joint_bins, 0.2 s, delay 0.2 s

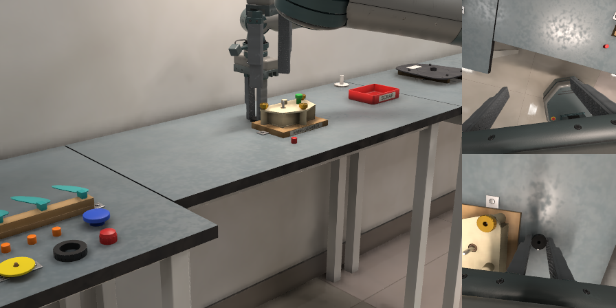R joints 86 17 -93 56 -91 84 -27, 771 -147 14, 0 0 -100, 92 -40 0, 31. L joints 105 48 -86 108 104 -100 62, 559 259 229, 0 0 -100, 0 -100 0, 128. Torso joints 565. Camera 91 1384 491, 42 -85 -33, -90 -44 -1

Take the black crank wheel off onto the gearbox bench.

129 128 128 128 128 129 128 91 128 128 128 128 128 128 128 255 128
